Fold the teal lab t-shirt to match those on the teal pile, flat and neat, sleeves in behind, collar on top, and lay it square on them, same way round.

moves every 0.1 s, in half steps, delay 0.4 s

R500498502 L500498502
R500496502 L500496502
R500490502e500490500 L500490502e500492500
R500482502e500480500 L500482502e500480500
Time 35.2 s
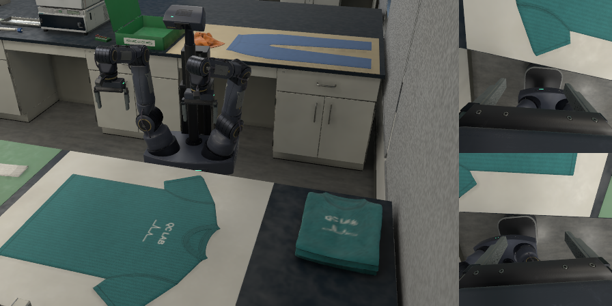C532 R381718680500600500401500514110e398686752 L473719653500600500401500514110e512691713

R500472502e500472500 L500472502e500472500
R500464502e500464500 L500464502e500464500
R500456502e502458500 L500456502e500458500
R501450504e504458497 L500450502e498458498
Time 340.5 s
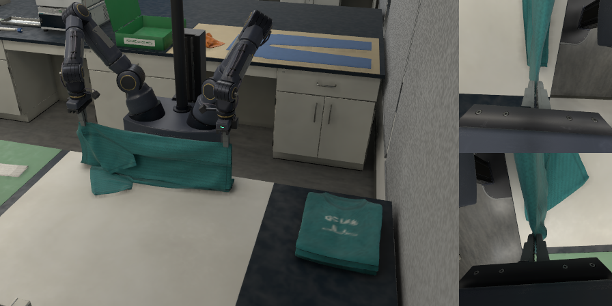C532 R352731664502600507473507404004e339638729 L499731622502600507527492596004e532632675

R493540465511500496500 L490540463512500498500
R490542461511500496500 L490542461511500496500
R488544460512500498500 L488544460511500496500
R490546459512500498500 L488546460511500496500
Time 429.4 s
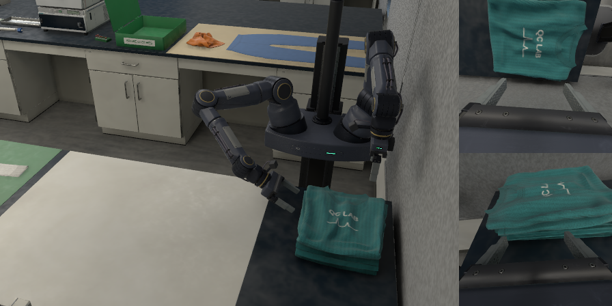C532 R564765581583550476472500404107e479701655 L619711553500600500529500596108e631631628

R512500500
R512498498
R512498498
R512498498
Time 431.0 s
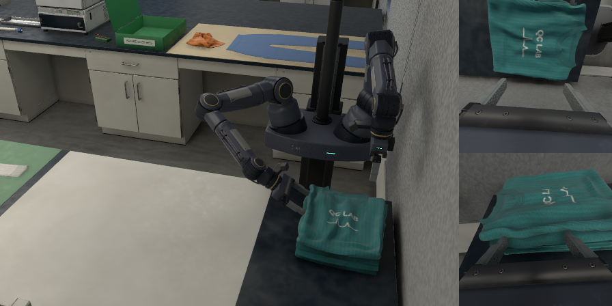C532 R574765579583550475472500404107e483701649 L619711553500600500529500596108e631631628

hold
R489498504
R475496507
R469494510
R471492510
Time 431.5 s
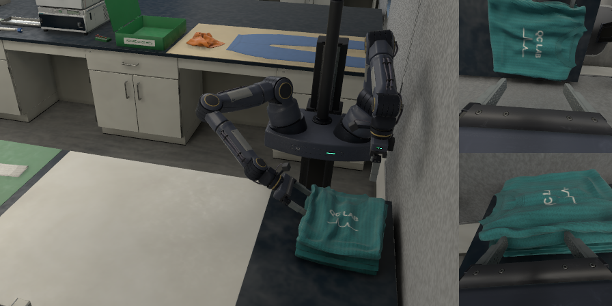C532 R575765578583550476472500404107e483701648 L619711553500600500529500596108e631631628

R473490510
R477486509500500502500
R481474506502500508500
R486458503505500513500
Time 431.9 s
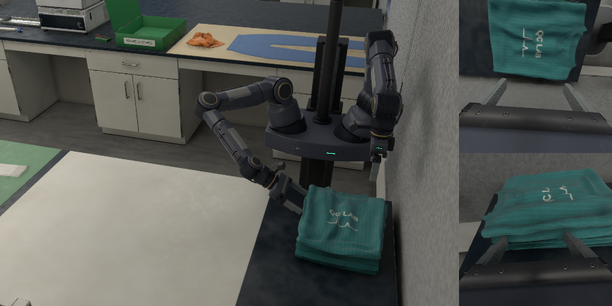C532 R569764580583550475472500404107e480700652 L619711553500600500529500596108e631631628

R492446500506500521500
R493440497507500525500
R499438494508500529500
R506440491508500529500
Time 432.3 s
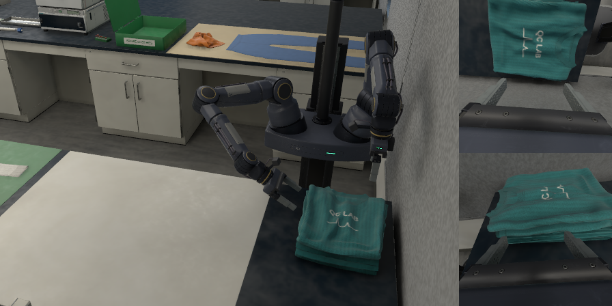C532 R564759581580555476472500404107e480692654 L618711553500600500529500596108e631631628

R514440487509498533500
R517442484511500534500
R521440481512500536500
R523440481510500537500
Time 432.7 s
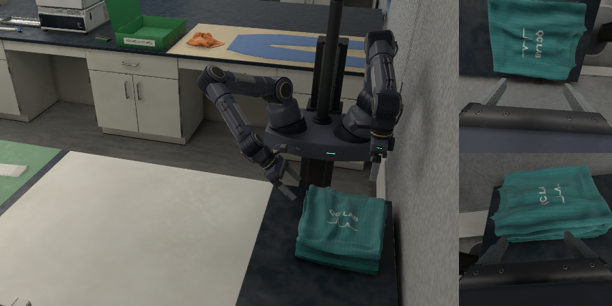C532 R564746579567571480472500404107e489668652 L619711553500600500529500596108e631631628

R523442481509500535500
R523446483509500533500
R525448483508500531500
R525454483508500529500
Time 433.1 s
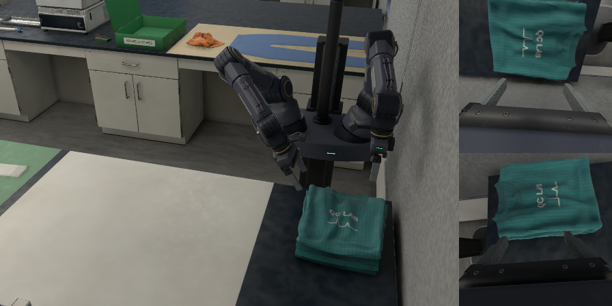C532 R568734575547587486472500404107e507651647 L619711553500600500529500596108e631631628

R525458483507500525500
R525462483507500523500
R523466485506500521500
R524472489504500518500
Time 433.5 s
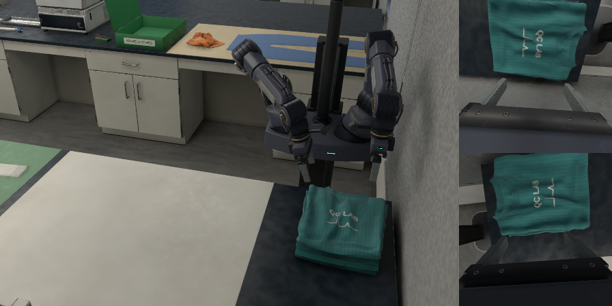C532 R572723571526596493472500404107e522645642 L619711553500600500529500596108e631631628

R520474490503500516500
R518476490503500516500
R516480491505500513500
R514482491502500510500
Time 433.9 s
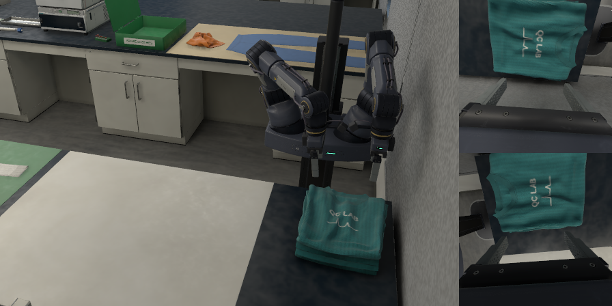C532 R578716567511599497471500404107e533645637 L619711553500600500529500596108e631631628

R509490496501500506500
hold
hold
R498498502
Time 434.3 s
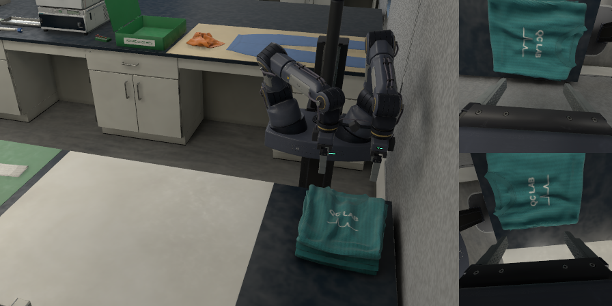C532 R581712565502600500471501404107e540646634 L619711553500600500529500596108e631631628

hold
hold
hold
hold
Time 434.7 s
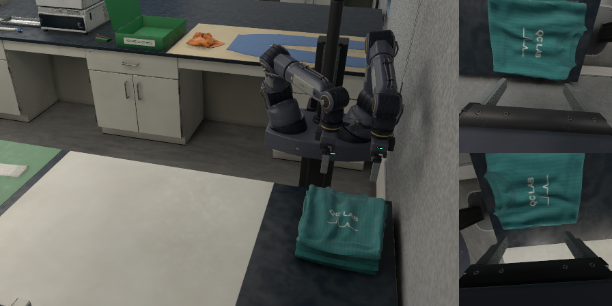C532 R582711565500600500471500404107e543647633 L619711553500600500529500596108e631631628

hold
hold
hold
hold
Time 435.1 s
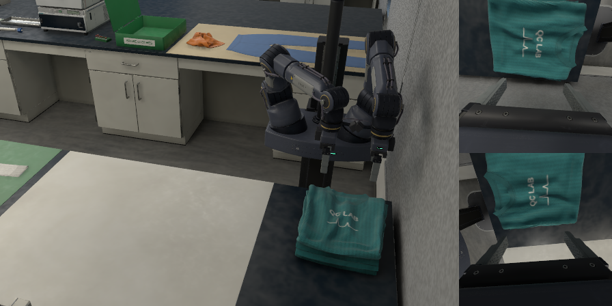C532 R582711565500600500471500404107e543647633 L619711553500600500529500596108e631631628

hold
hold
hold
hold
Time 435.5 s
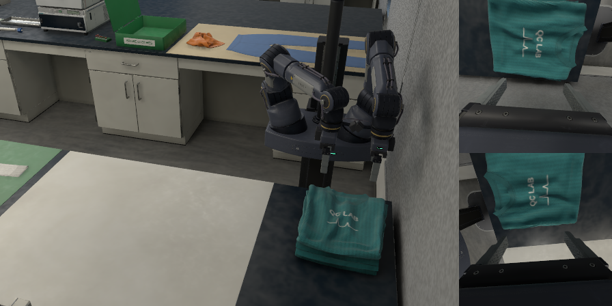C532 R582711565500600500471500404107e543647633 L619711553500600500529500596108e631631628

done
